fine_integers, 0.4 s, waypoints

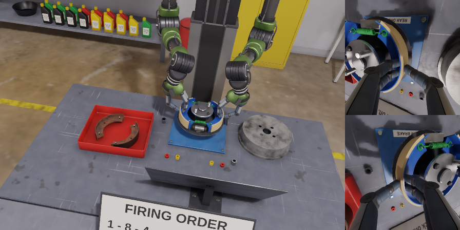R 415 -96 965, 1 35 -94, -1 94 35, 2, tips 0 -12 144, 12 7 146, -12 7 146. L 413 94 964, -1 -33 -94, 1 94 -33, 2, tips 0 10 144, 12 -10 146, -12 -9 146. Base. Camera 1408 -45 1821, -74 -6 -67, -15 99 7
41526,-9590,96463,-72,30830,5634,220,0,-1201,14379,1152,718,14621,-1152,741,14642,41311,9444,96417,-172,-30893,5323,241,0,996,14397,1151,-961,14613,-1152,-948,14554,0,0,0

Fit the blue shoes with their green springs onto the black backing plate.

41579,-9676,95776,0,30908,5628,0,0,1304,12982,1151,-1682,13121,-1152,-1751,13246,41340,9464,95847,-179,-30895,5363,0,0,-1434,13076,1151,1308,13474,-1152,1415,13179,45,-71,-5
